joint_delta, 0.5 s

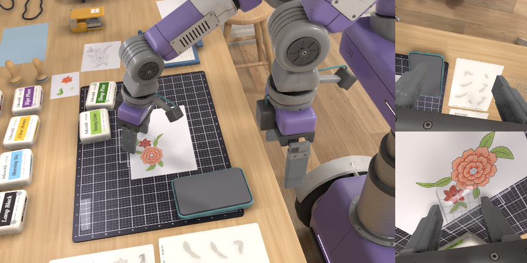R joints -16 88 -20 33 -10 56 47, 660 -47 783, 18 -10 -98, 47 88 0, 56. L joints -20 25 -27 116 -14 41 6, 412 218 945, 0 0 -100, 0 100 0, 94. Torso joints 217. Camera 599 700 1487, -8 -72 -69, -99 15 -5

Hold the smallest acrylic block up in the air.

R492465505536504498497484 L533498527495531488455460
